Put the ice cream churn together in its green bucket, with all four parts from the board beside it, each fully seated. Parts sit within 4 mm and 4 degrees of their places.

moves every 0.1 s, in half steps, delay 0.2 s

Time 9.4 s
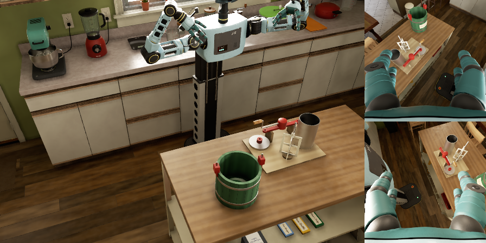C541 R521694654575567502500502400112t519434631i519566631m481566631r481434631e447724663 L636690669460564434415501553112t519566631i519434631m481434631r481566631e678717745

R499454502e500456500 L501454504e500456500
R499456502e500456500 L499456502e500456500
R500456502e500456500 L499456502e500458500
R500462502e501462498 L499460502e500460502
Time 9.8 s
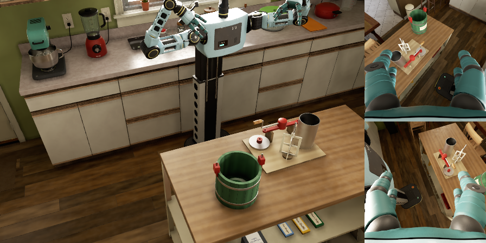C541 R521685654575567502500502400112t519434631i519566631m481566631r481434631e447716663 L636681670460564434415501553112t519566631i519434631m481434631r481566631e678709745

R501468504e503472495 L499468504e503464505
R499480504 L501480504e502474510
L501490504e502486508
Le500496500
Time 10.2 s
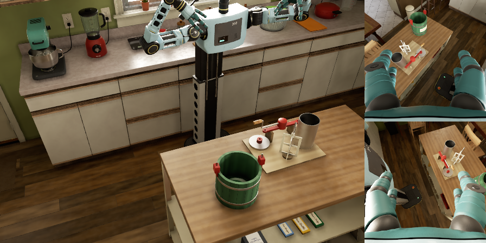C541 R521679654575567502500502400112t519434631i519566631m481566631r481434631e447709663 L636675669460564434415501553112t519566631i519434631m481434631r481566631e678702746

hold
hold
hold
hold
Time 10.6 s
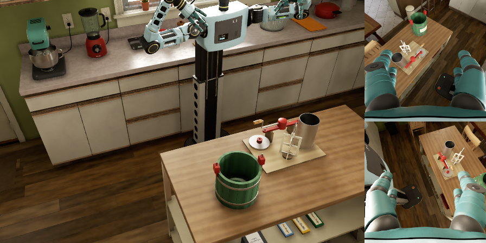C541 R521677654575567502500502400112t519434631i519566631m481566631r481434631e447709662 L636674670460564434415501553112t519566631i519434631m481434631r481566631e678700747

B501499500
B503494499
B506486497
B509479496
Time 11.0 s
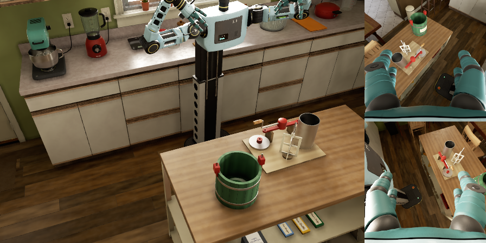C541 R521677654575567501500502400112t519434631i519566631m481566631r481434631e447709662 L636673669460563434415501553112t519566631i519434631m481434631r481566631e678700746

B513472495
B516465494
B518458492
B521453491
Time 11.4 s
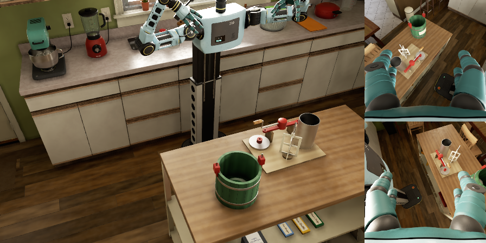C541 R513677646574567500499502400112t519434631i519566631m481566631r481434631e441709656 L628673660459563435416501554112t519566631i519434631m481434631r481566631e672700737

B523449491
B525445490
B526442489
B527439489
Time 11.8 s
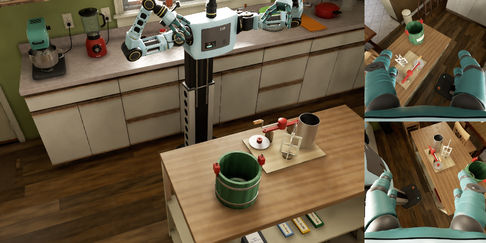C541 R496677628574567498496502400112t519434631i519566631m481566631r481434631e425708641 L611674639457563436417501556112t519566631i519434631m481434631r481566631e658700717

L494498501 B527438489
B528437489
B528438489
B527440489
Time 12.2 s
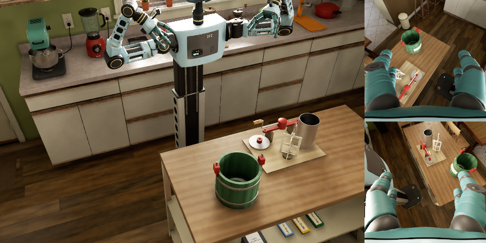C541 R473677607574567496493502400112t519434631i519566631m481566631r481434631e403709623 L589674613455564437419501559112t519566631i519434631m481434631r481566631e639700691

B525442489
B524445490
B523449491
B521454491
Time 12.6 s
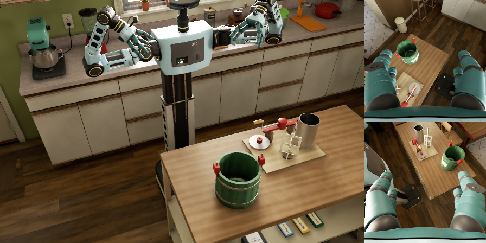C541 R450677587574567494490502401112t519434631i519566631m481566631r481434631e381709605 L566673589453564439421501562112t519566631i519434631m481434631r481566631e619700665

B518460492
B515466494
B512473495
B509480496
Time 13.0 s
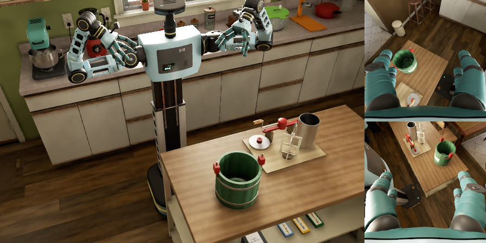C541 R433677572574566492487502401112t519434631i519566631m481566631r481434631e363708592 L548673572451564440423501564112t519566631i519434631m481434631r481566631e603700645

B506487498
hold
hold
hold
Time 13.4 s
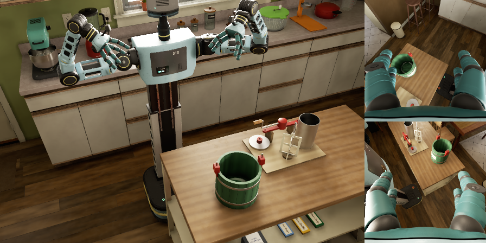C541 R426677567574567491486502401112t519434631i519566631m481566631r481434631e355708586 L542673566451564441424501564112t519566631i519434631m481434631r481566631e595700637

hold
hold
hold
hold
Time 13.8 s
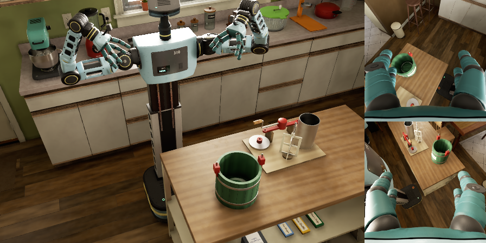C541 R427677568574567491486502401112t519434631i519566631m481566631r481434631e355709586 L543673567451563441424501564112t519566631i519434631m481434631r481566631e595700636

hold
hold
hold
hold
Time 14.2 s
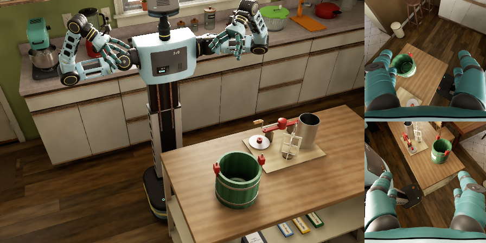C541 R427677567574567491486502401112t519434631i519566631m481566631r481434631e355709586 L542673566451564441424501564112t519566631i519434631m481434631r481566631e595700636

hold
hold
Lt500501500i500499500m500499500r500501500
Lt500508496i500492496m500492496r500508496
Lt500518490i500482490m500482490r500518490
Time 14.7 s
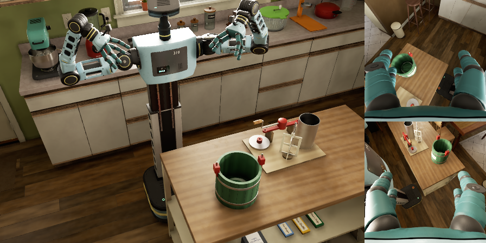C541 R427677567574567491486502401112t519434631i519566631m481566631r481434631e355709586 L542673566451564441423501564112t519566631i519434631m481434631r481566631e595700636

Lt500524484i500476484m500476484r500524484
Lt500521486i500478485m500478485r500522485
Lt500512490i500486489m500486489r500514489
hold
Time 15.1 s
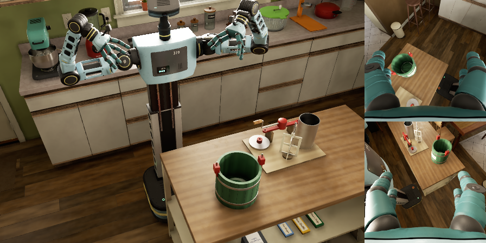C541 R427677567574567491486502401112t519434631i519566631m481566631r481434631e355709586 L542673566451564441424501564112t519582622i519420624m481420624r481580624e595700636

hold
hold
L512508507500498500500t500489507i500512508m500512508r500488508
L529520510502494500500t500487509i500514509m500514509r500486509
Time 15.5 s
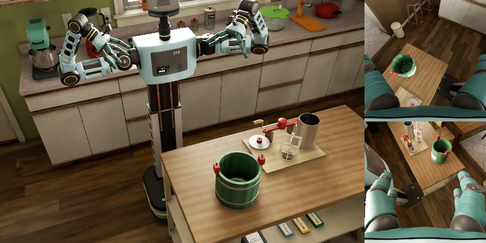C541 R427677567574567491486502401112t519434631i519566631m481566631r481434631e355709586 L542673566451564441423501564112t519592615i519405613m481405613r481595613e595700636

L553536516504488501500t500487508i500512507m500512507r500488507
L572550520504484501500t500491505i500510505m500510505r500490505
L590562526506478501500t500496502i500503501m500503501r500497501
L601570530511472502500t500498502i500505504m500505504r500495504
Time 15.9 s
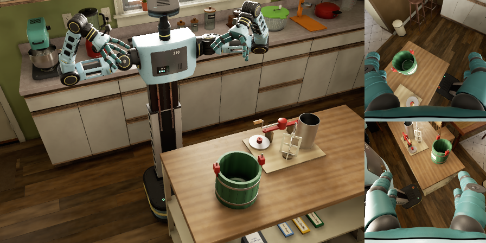C541 R427677567574567491486502401112t519434631i519566631m481566631r481434631e355709586 L548678567453564439421500561112t519579624i519418621m481418621r481582621e596702641

L606576531513468501500t500498501i500504502m500504502r500496502
L607578529513464501500t500491504i500514507m500514507r500486507
L605578529512462499500t500497501i500504502m500504502r500496502
L605578527515458501500t500502499i500500501m500500501r500500501
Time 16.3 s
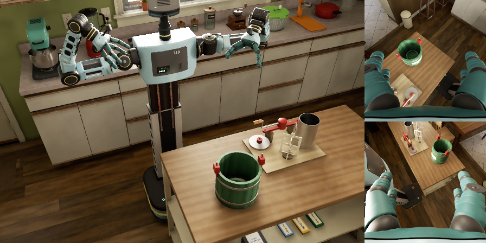C541 R427677567574567491486502401112t519434631i519566631m481566631r481434631e355709586 L566690572462567436412495547112t519575626i519424625m481424625r481576625e597705659

L603578529515456501500i500496498m500496498r500504498
L603578527515456501500i500497499m500497499r500503499
L601578528515454501500e477486551
L600576526516454500500e481486535
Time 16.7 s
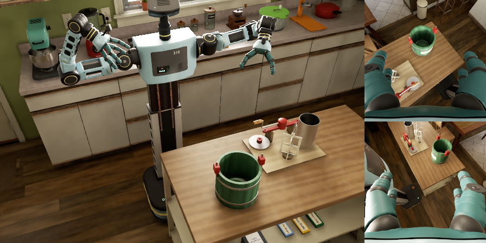C541 R427677567574567491486502401112t519434631i519566631m481566631r481434631e355709586 L584704576477572434403491524112t519575626i519426626m481426626r481574626e593702677

L598576524516454500500e487490524
L596576525516454500500
L594576525515454501500
L594576523515454501500
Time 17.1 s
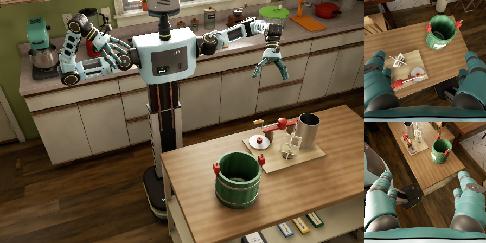C541 R427677567574567491486502401112t519434631i519566631m481566631r481434631e355709586 L602717580494578437401489497112t519575626i519425626m481425626r481575626e590699685

L594576523515454501500
L596578523515454501500
L596580523515454501500
L598582523515454501500
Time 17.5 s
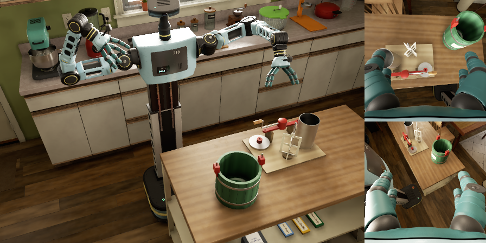C541 R427677567574567491486502401112t519434631i519566631m481566631r481434631e355708586 L619731584509583445405489469112t519575626i519425626m481425626r481575626e589698686

L598586523515454501500
L597590521515456501500
L595592521515458501500
L595592521513460501500
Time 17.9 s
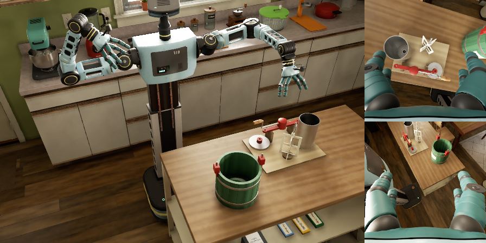C541 R427677567574567491486502401112t519434631i519566631m481566631r481434631e355709586 L636746588520587456417492445112t519575626i519425626m481425626r481575626e591699682

L591596520512462499500
L587598519512466499500
L576598517510470500500
L563592514508474498500
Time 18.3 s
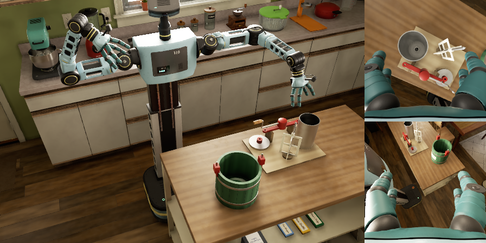C541 R427677567574567491486502401112t519434631i519566631m481566631r481434631e355709586 L653762591528591469432496427112t519575626i519425626m481425626r481575626e595706673

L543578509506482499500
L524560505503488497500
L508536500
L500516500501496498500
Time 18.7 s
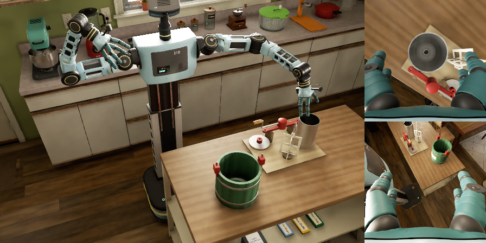C541 R427677567574567491486502401112t519434631i519566631m481566631r481434631e355709586 L664777594531592477443499418112t519575626i519425626m481425626r481575626e597714664

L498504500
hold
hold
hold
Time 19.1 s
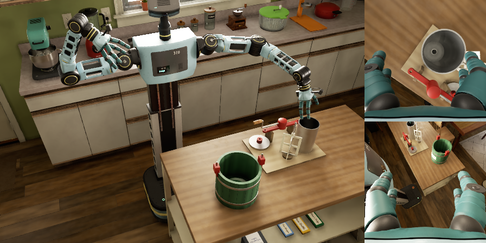C541 R427677568574567491486502401112t519434631i519566631m481566631r481434631e355709586 L665780594532592479445500417112t519575626i519425626m481425626r481575626e597716662

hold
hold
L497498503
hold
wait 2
